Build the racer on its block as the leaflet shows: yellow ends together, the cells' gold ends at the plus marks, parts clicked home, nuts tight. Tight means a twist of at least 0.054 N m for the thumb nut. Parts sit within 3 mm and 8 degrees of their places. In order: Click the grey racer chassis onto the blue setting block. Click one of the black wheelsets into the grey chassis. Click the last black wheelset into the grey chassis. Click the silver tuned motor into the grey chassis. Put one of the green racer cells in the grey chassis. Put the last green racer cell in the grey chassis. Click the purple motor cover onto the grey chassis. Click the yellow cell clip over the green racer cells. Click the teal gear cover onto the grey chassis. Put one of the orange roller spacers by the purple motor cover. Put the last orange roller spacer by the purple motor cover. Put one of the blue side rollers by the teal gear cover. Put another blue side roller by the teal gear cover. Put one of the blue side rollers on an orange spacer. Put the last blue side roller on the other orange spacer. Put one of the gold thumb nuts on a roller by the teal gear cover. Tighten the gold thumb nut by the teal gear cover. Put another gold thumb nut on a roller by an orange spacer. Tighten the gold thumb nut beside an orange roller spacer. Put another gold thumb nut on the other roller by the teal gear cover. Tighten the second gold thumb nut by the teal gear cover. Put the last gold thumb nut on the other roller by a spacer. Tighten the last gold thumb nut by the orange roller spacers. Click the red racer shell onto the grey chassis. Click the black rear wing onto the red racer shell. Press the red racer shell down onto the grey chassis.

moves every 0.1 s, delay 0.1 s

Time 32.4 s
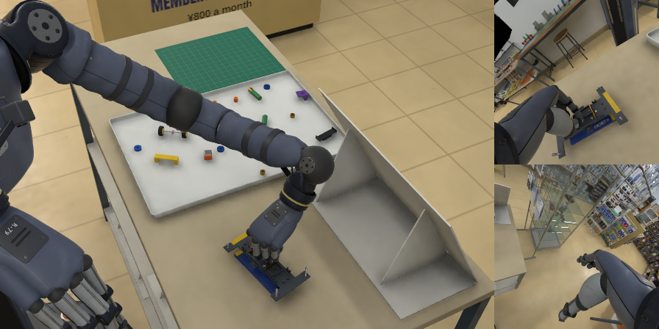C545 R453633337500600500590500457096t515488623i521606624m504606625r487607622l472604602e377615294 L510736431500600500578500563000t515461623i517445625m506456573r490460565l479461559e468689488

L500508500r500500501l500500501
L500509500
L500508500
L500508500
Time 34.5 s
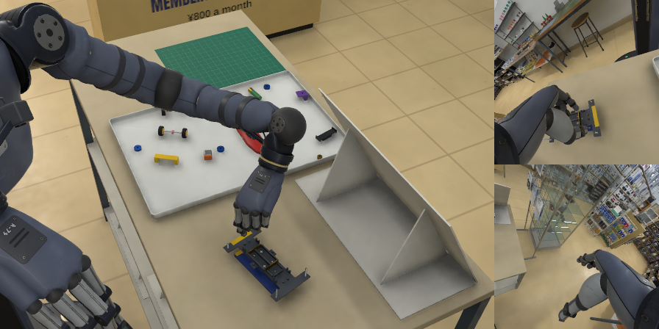C545 R453633337500600500591500457096t515488623i521606624m504606625r487607622l472604602e377615294 L500728450501600500547499588033t515486625i515420626m506456575r490460566l478461560e449691518

L474498545500471500500
L474499544500471500500e439497535
L474501545500471501500e432506521
L474504547501470501500e429505514
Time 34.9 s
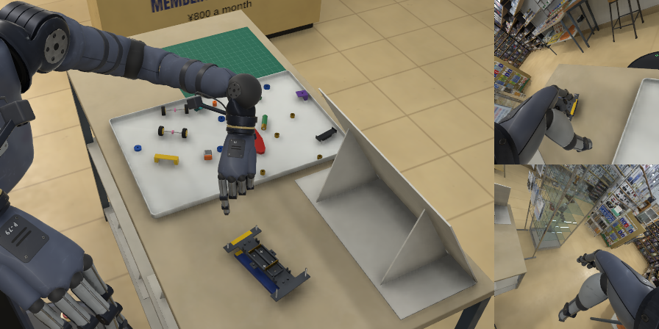C545 R453633337500600500591500457096t515488623i521606624m504606625r487607622l472604602e377615294 L489727469501600499504501600058t515503624i515404625m506456575r490460566l478461560e423689535

L474505548501470501500e429502507
L473505548501470501500
L473506548501470501500
L473507547501470501500
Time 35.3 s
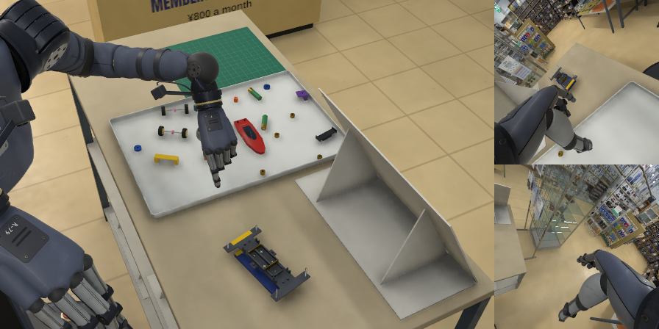C545 R453633337500600500590500457096t515488623i521606624m504606625r487607622l472604602e377615294 L478728490501600500460501592058t515503624i515404625m506456575r490460566l478461560e393690535

L473508547500470501500
L473509547500470500500
L474509547501470500500
L474508546501470501500
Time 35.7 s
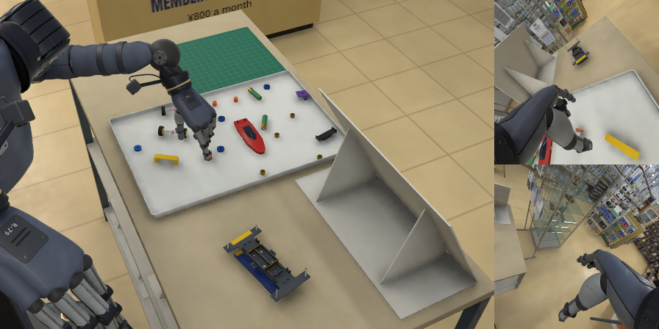C545 R453633337500600500590500457096t515488623i521606624m504606625r487607622l472604602e377615294 L466731510501600499424501565058t515503624i515404625m506456575r490460566l478461560e369689526

L474509545501471501500
L477509540500474500500
L481507534500477500500e482503478
L485506526501483501500e489504484
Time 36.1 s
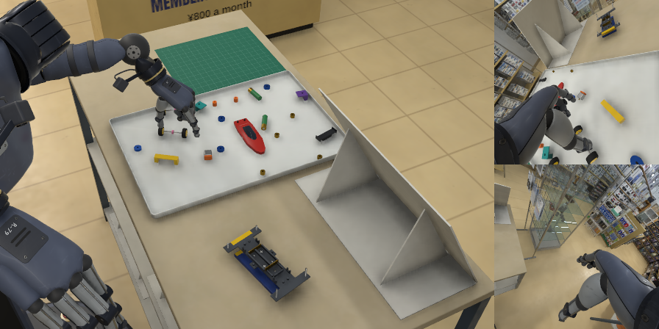C545 R453633337500600500590500457096t515488623i521606624m504606625r487607622l472604602e377615294 L456734528500600500404501529058t515503624i515404625m506456575r490460566l478461560e357689515

L490504518501489501500
L495502509500494500500
L498501503
hold
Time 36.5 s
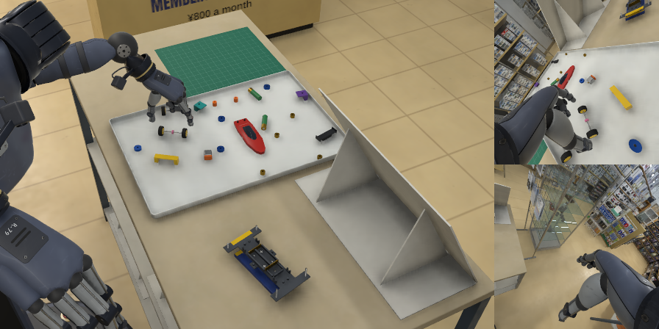C545 R453633337500600500590500457096t515488623i521606624m504606625r487607622l472604602e377615294 L452736535500600500401500514058t515503624i515404625m506456575r490460566l478461560e355689512

hold
L501506500
L501513500
L501515500
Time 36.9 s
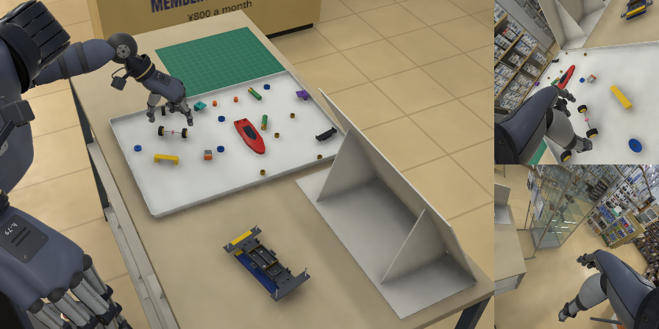C545 R453633337500600500590500457096t515488623i521606624m504606625r487607622l472604602e377615294 L453737535500600500401500514058t515503624i515404625m506456575r490460566l478461560e356690512

L500513499
L500512500
L500511500
hold
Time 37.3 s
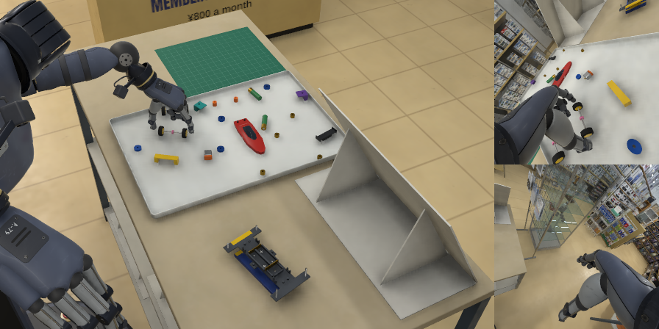C545 R453633337500600500590500457096t515488623i521606624m504606625r487607622l472604602e377615294 L453743535500600500401500514058t515503624i515404625m506456575r490460566l478461560e357692511

L500502500
hold
Lt500493500i500506500
hold
Lt500493500i500506500
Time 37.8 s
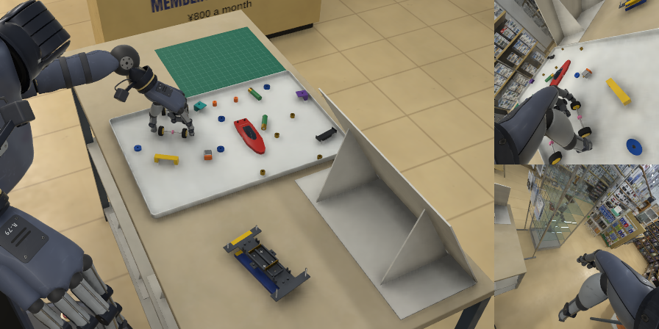C545 R453633337500600500590500457096t515488623i521606624m504606625r487607622l472604602e377615294 L453744535500600500401500514053t514500624i515407625m506456575r490460566l478461560e357692511

Lt500493500i500506500
Lt500493500i500506500
Lt501492501i501507501m500500499
Lt502477499i502522499m500500497r500499498l501500498
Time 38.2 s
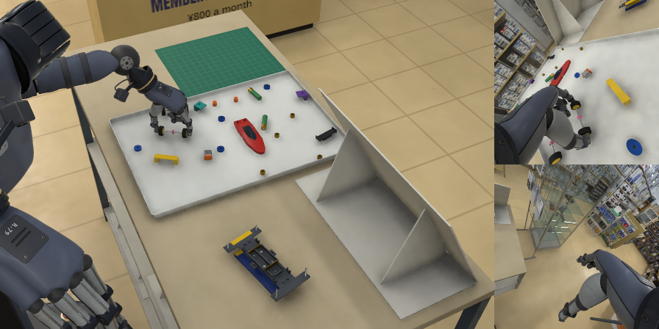C545 R453633337500600500590500457096t515488623i521606624m504606625r487607622l472604602e377615294 L453744535500600500401500514046t514495624i515411625m506456575r490460566l478461560e357692511

Lt503463494i503537494r500500497
Lt503458491i504542491m500500497r500500497l501499497
Li504542491m500500497r500500497
Lm500500497r500500497l501500498
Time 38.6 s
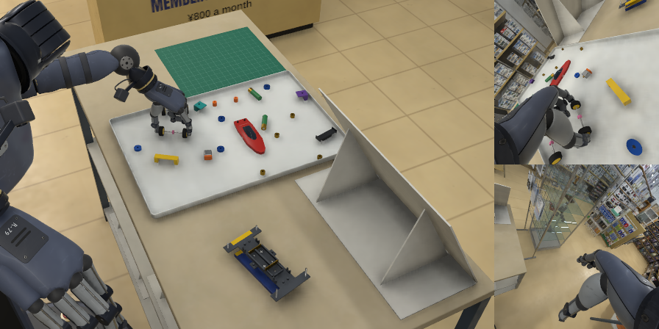C545 R453633337500600500590500457096t515488623i521606624m504606625r487607622l472604602e377615294 L453744535500600500401500514043t515492624i516412625m506456571r490460563l479460557e357692511

Lt503459491i503543490m500500497r500500497l500500498
Lm500500497r500500497l500500498
L500495500
L500487500m500500497r500499497l500499498
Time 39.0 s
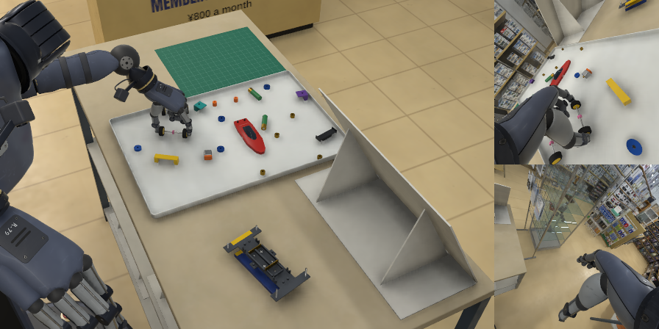C545 R453633337500600500590500457096t515488623i521606624m504606625r487607622l472604602e377615294 L453744535500600500401500514043t515492625i515412625m506456568r490460560l479460555e357692511

L504477497500499500500
L512469492500497500500m500500497l500499498
L523467486500495500500
L533471479500493500500m500499498r499499499l500499499e525513509
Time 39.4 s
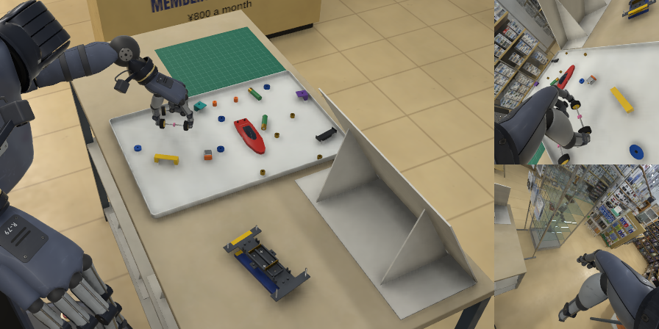C545 R453633337500600500590500457096t515488623i521606624m504606625r487607622l472604602e377615294 L456733533500600500401500511043t515492625i515412625m506456564r491459557l479459552e359691514

L538474475500492500500e534518509
L539474475500491500500e540518512
L539474475500491500500r500498499l500500499e546516513
L539474474500491500500
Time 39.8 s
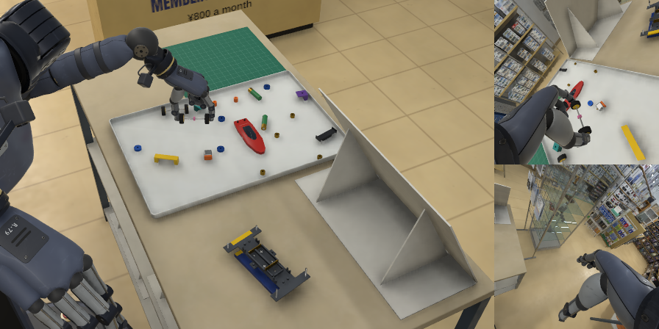C545 R453633337500600500590500457096t515488623i521606624m504606625r487607622l472604602e377615294 L472722522500600500400500499043t515492625i515412625m506455563r490458556l478458551e375698519

L538476471500491500500
L536480467500490500500
L533485462500489500500
L529490457500489500500
